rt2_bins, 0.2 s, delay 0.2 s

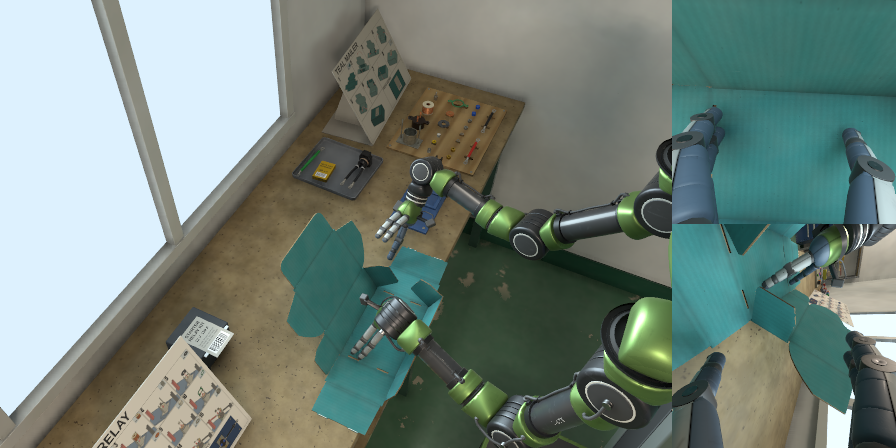R 667 -188 896, 12 92 -36, 5 36 93, 126, tips 0 -75 145, 12 75 147, -12 74 147. L 601 36 819, 38 3 -92, 0 -100 -3, 126, tips 0 75 146, 12 -74 147, -12 -74 147. Base. Camera 249 864 2243, 32 -58 -75, -88 -48 0

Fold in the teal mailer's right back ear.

0 115 128 128 128 128 128 0 128 128 128 128 128 128 128 128 128 128 128 128 128 128 128 18 128 128 128 128 128 128 128 128 128 128 128 128
